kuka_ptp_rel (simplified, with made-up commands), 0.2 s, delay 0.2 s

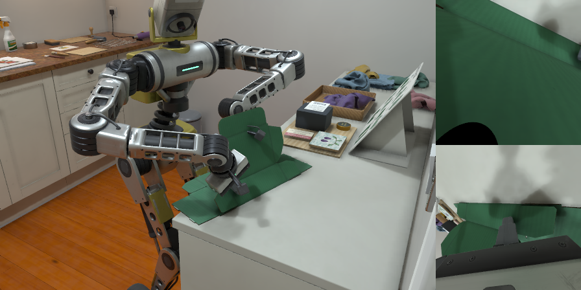R joints 75 53 -86 97 -68 66 -138, 434 -146 43, -11 57 -82, -16 -82 -55, 0. L joints 93 5 -107 105 -101 75 -77, 356 -43 16, 16 0 -99, 2 -100 0, 86. Torso joints 385. Base. Camera 976 -843 597, -60 68 -43, 75 66 1

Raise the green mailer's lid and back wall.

R: PTP_REL {A1 0.51, A2 -3.60, A3 0.79, A4 -7.37, A5 0.82, A6 2.56, A7 -2.91}
R: GRIP(0.3)
L: PTP_REL {A1 0.01, A2 0.01, A3 0.00, A4 0.06, A5 -0.03, A6 0.00, A7 0.06}
L: GRIP(85.4)
